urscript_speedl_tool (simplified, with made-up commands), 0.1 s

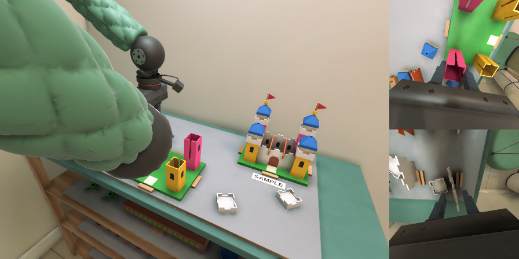R -422 347 619, 0 100 0, -19 0 -98, 40. L -118 309 551, -1 100 1, -45 0 -90, 38. Base. Camera 441, 2 51 86, 100 -5 0

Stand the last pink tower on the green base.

right: speedl(in_tool([0.001, -0.008, 0.092, 0.00, 0.00, 0.00]), a=5)
right: rq_move(221)
left: speedl(in_tool([0.000, -0.006, 0.066, 0.00, 0.00, 0.00]), a=5)
left: rq_move(170)
set_base([0.000, 0.000, 0.00])
